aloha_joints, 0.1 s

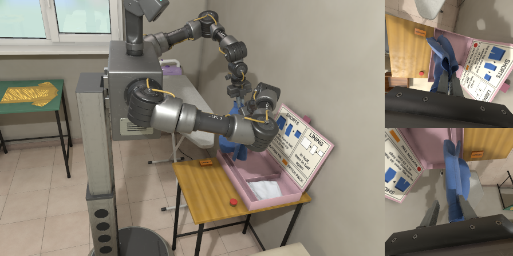R joints 79 16 -73 87 -62 -5 54, 586 51 397, 15 64 -75, -96 -8 -26, 47. L joints 113 14 -113 100 -69 3 90, 575 121 423, 27 2 -96, 96 8 27, 6. Torso joints 945. Base. Camera 4 -1035 1049, 23 82 -53, 97 -22 9
[1.970, 0.250, -1.973, 1.750, -1.206, 0.056, 1.568, 0.05, 1.372, 0.279, -1.280, 1.523, -1.075, -0.082, 0.950, 0.42, 0.945, 0.000, 0.000, 0.000]

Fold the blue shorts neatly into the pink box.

[1.970, 0.250, -1.972, 1.750, -1.206, 0.058, 1.568, 0.03, 1.371, 0.280, -1.280, 1.524, -1.075, -0.083, 0.951, 0.42, 0.945, 0.000, 0.000, 0.000]
